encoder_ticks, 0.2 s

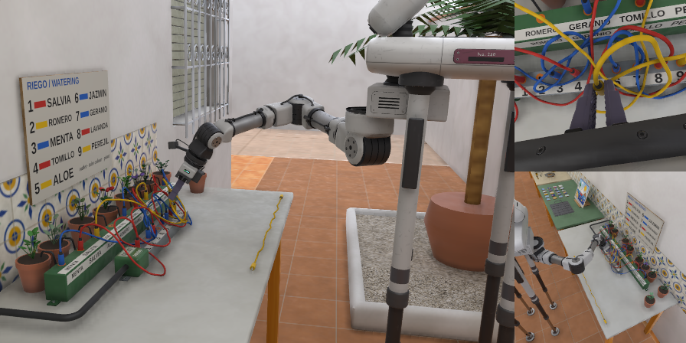R joints 49 101 -97 111 72 -59 53, 817 76 145, 50 14 -85, 27 -96 1, 12. Torso joints 652. Base. Camera 89 1435 592, 31 -92 -23, -95 -32 2
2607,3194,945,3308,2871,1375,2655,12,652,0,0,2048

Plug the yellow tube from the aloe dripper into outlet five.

2582,3150,898,3322,2677,1401,2813,0,651,0,0,2048
